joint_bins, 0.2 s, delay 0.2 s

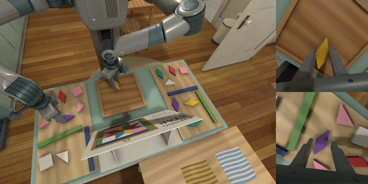R joints 96 55 -109 105 -90 76 -66, 580 -349 52, 0 0 -100, -90 -43 0, 51. L joints 98 9 -110 113 90 -70 147, 462 -40 50, 0 1 -100, 69 -72 -1, 36. Torso joints 708. Base. Camera 903 -83 701, -47 20 -86, 31 95 5

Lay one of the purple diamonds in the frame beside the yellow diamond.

128 128 128 128 128 128 128 101 128 128 128 128 128 128 128 52 128 128 128 128
